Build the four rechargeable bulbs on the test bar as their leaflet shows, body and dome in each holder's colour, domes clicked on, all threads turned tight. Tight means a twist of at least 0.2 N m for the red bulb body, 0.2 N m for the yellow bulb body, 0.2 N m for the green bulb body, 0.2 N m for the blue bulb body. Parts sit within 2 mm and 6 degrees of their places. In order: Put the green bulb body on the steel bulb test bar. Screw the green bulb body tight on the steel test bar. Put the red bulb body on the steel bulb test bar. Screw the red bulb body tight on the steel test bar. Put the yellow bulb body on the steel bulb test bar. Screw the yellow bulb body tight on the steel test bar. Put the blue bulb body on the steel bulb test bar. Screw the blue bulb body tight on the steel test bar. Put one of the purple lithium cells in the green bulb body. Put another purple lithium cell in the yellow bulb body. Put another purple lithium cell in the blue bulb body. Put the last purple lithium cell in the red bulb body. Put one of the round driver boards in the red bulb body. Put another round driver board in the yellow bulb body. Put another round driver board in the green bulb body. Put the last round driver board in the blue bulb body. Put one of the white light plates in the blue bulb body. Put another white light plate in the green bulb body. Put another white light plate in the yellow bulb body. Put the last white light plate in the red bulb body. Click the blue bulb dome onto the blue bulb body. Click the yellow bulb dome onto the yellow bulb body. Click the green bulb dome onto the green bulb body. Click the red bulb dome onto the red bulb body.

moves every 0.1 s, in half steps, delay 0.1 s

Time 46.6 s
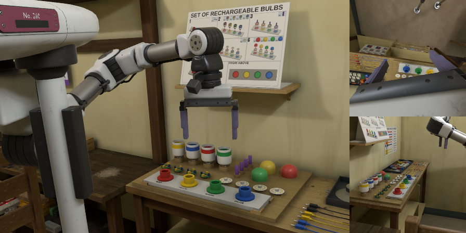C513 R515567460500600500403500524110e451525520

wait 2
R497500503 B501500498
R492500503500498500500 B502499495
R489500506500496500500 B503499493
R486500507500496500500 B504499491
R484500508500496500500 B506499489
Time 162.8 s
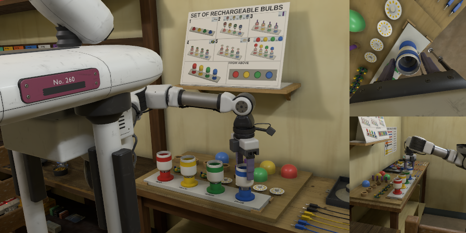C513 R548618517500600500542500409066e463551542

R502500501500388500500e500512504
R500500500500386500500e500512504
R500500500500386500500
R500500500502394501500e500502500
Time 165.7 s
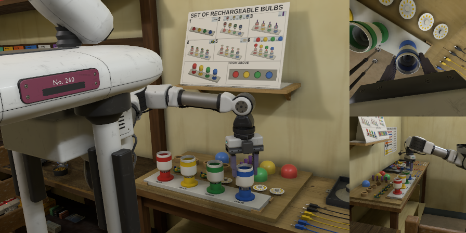C513 R548618517500600500600500499057e463553543

R504502502500616500500
R504502502500616500500
R504502502500614500500e503534508
R504502502498614499500
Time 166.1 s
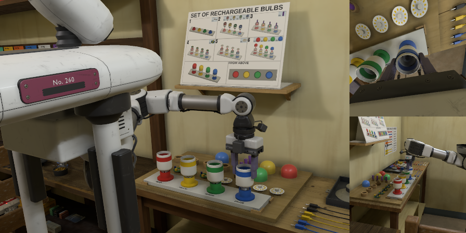C513 R548618517499600500567500426057e463559544

R504502502498614499500
R504502502499614497500
R504502502499616497500
R502502501499616497500
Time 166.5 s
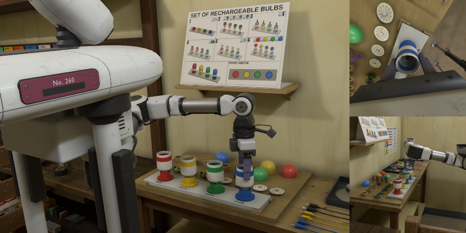C513 R548618517499600500491500400057e464564546

R503502499498614499500
R503502499498614499500
R503502499498614499500
R503502499498616499500
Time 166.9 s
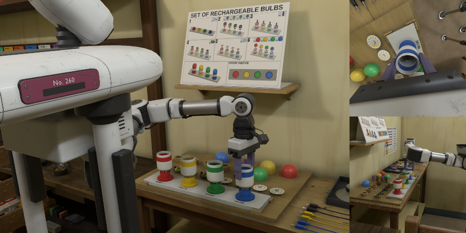C513 R548618517500600501415500448057e464569546

R503502499498616499500
R503502499497614501500
R503504499497614501500
R503504499498614499500
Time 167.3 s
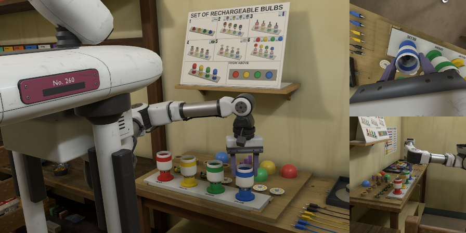C513 R548618517500600500402500517057e464572546

R503502499498616499500
R503502499498616499500e498488499
R502502501498614499500
R502502501498614499500
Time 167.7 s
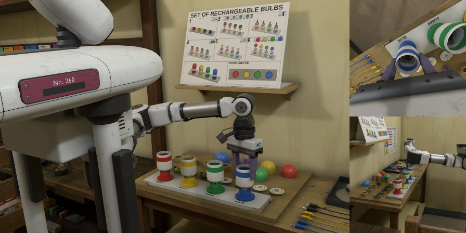C513 R548618517500600500456500590057e465572546

R503504499498614499500
R503502499498590499509
R503502499498546499500
hold
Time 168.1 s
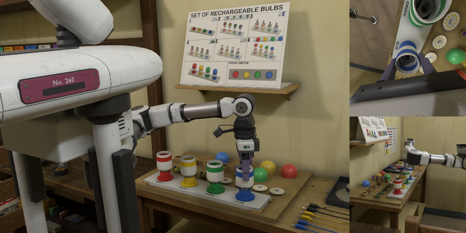C513 R548618517499600500514500599057e465574547

R500502500
R499500502500474500500
R500500500501432498500
R500500500500400500500
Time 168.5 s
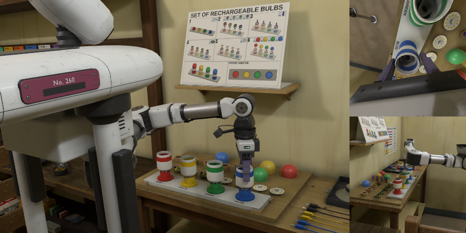C513 R548619517500600500502500600066e465574547

R500500500500390500500
R500500500502388501500
R500500500502388501500
R500500500500388500500
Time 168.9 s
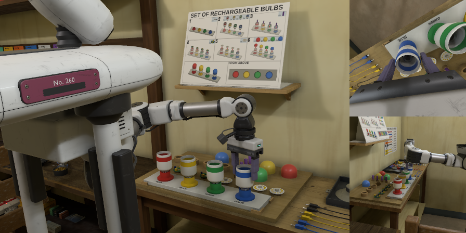C513 R548619517500600500423500564066e464569546

R499498502500388500500
R500498500500386500500
R500500500500386500500e496486498
R500500500500388500500
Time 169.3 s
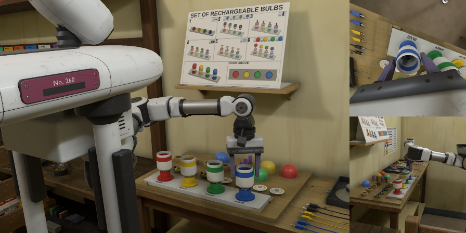C513 R548618517500600500400500496066e464566546

R500500500500388500500
R500500500502388501500
R500500500502388501500
R500500500500388500500
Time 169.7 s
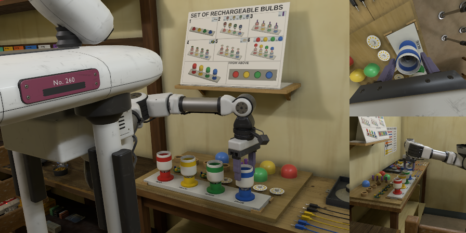C513 R548619517499600500435500424066e463562545

R500498500501388498500
R500500500501388498500e498480495
R500500500500388500500
R500500500500388500500
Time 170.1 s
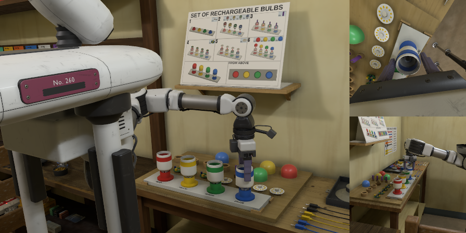C513 R548619517500600500521500402066e463556544

R500498500500388500500
R500500500500388500500
R500500500500388500500e500502500
R499500502500388500500
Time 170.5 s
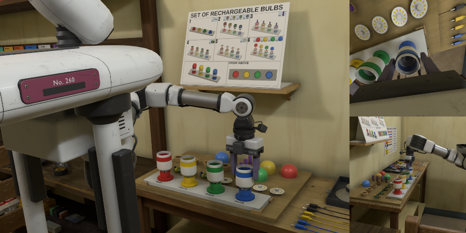C513 R548619517500600500580500440066e463551542

R499500502500388500500e501494498
R500498500502388501500e501506503
R501500498500388500500
R502502501500388500500
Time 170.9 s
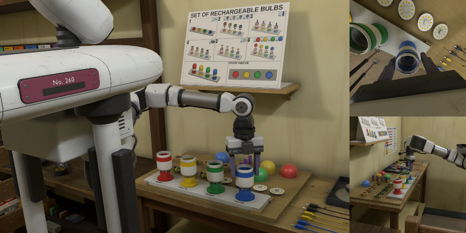C513 R548618517500600500598500518066e463552542

R500498500500388500500e502472490
R500498500500412500500
R500500500500456500500
hold
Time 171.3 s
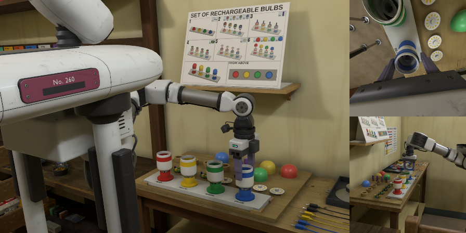C513 R548618517500600500564500577066e463548541

hold
R500500500500500500500
hold
hold
R500500500500500500486
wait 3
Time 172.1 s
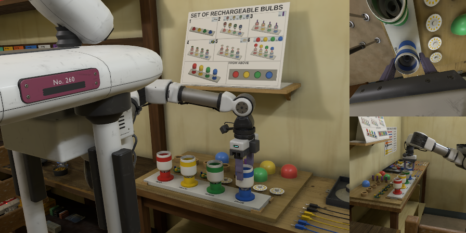C513 R548618517500600500562500578056e463547541

hold
hold
R501500503500524500500
R501500503500568500500
R501500503500600500500
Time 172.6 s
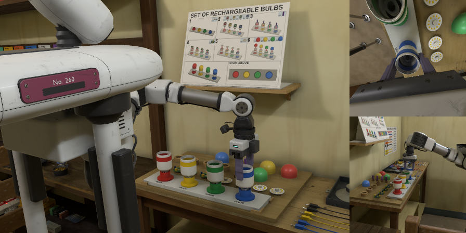C513 R548618517500600500567500574056e463548541

R501500503500612500500
R501502503500612500500
R501502503500612500500
R503502503500614500500e502536510
